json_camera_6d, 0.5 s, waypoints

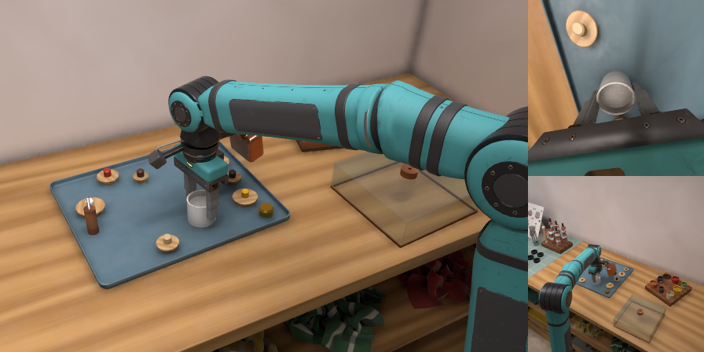R -124 56 1113, -4 81 59, -67 -46 59, 56. Base. Camera 748, 4 -81 -59
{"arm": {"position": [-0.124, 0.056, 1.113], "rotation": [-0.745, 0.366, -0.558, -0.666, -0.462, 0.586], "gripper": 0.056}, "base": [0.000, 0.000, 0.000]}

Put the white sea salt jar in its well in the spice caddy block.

{"arm": {"position": [-0.101, -0.024, 1.105], "rotation": [-0.756, 0.359, -0.547, -0.653, -0.467, 0.596], "gripper": 0.046}, "base": [0.000, 0.000, 0.000]}
